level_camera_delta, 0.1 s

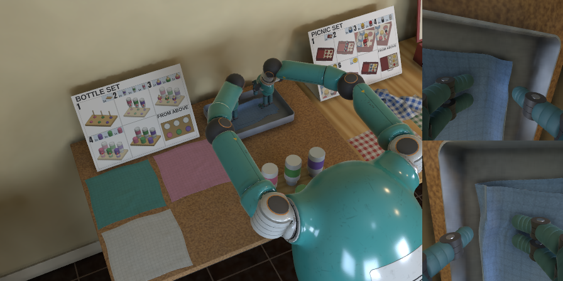R 124 1362 1507, -17 93 33, 45 37 -81, 41, tips 0 -30 146, 12 28 146, -12 28 146. L -19 1361 1426, -18 93 33, -44 -37 82, 40, tips 0 29 146, 12 -28 147, -12 -28 147. Base. Camera 1405, -4 73 68, 100 6 0

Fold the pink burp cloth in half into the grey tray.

R501491498500500500501t500500500i500501500m500500500 L501492498500500500501t500500500i500500500m500500500
